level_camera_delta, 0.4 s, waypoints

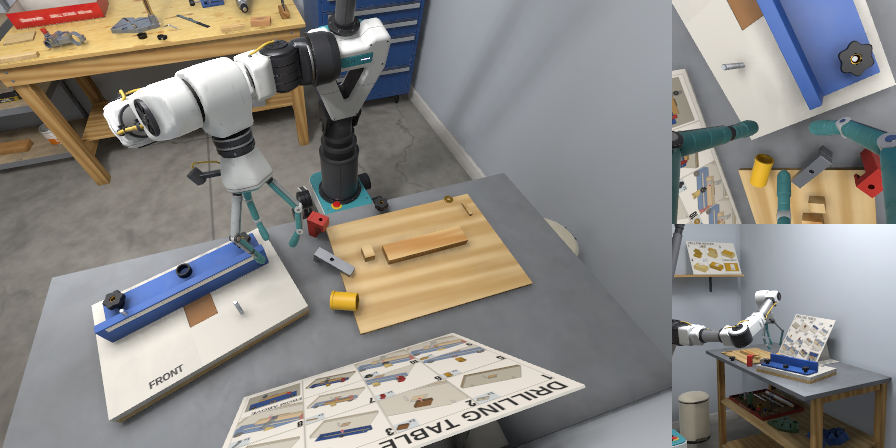R -134 517 346, 13 96 -25, 44 17 88, 61, tips 0 -38 199, 32 19 199, -32 18 199. Base. Camera 654, -2 79 61, 100 2 0

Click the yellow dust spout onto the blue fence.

R533502478484438502501t500500500i500500500m500500500 B500500500
